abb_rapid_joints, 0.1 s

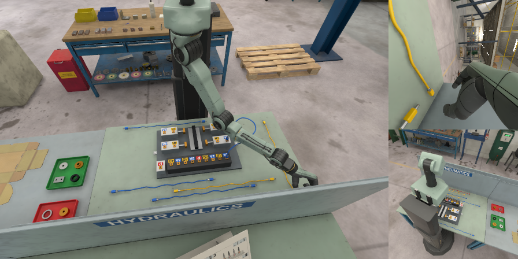R joints -51 33 61 16 -36 -79, 569 632 83, 71 23 -66, -27 96 4, 32, tips 20 21 149, 20 92 150, 8 52 90, -14 48 79. Torso joints 685. Base. Camera 920 79 1033, -62 -4 -79, -5 100 -1
MoveAbsJ [-51.3,32.9,61.1,16.1,-35.9,-78.7], vmax, fine, tool0;
g_MoveTo 32.4;
Set_thumb [19.5,20.5,148.6];
Set_index [19.6,91.7,150.1];
Set_middle [7.9,52.2,89.5];
Set_ring [-13.8,48.4,79.4];
Set_torso [685.2];
Set_base [0.0,0.0,0.0];

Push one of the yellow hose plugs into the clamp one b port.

MoveAbsJ [-50.4,34.0,53.9,23.8,-31.3,-87.8], vmax, fine, tool0;
g_MoveTo 21.4;
Set_thumb [19.5,29.3,148.7];
Set_index [20.1,83.0,150.1];
Set_middle [8.0,52.1,90.1];
Set_ring [-13.8,48.1,78.9];
Set_base [0.1,0.0,0.0];
